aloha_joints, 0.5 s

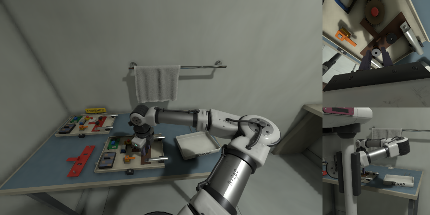R joints 58 105 -84 131 105 -85 13, 593 54 38, 0 -1 -100, 86 -50 0, 29. Torso joints 482. Base. Camera 258 -5 520, 83 -5 -56, -6 -100 0
[1.014, 1.825, -1.469, 2.280, 1.829, -1.490, 0.225, 0.26, 0.482, 0.000, 0.000, 0.000]

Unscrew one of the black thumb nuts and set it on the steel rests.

[1.020, 1.892, -1.493, 2.276, 1.870, -1.431, 1.417, 0.26, 0.480, 0.000, 0.000, 0.000]
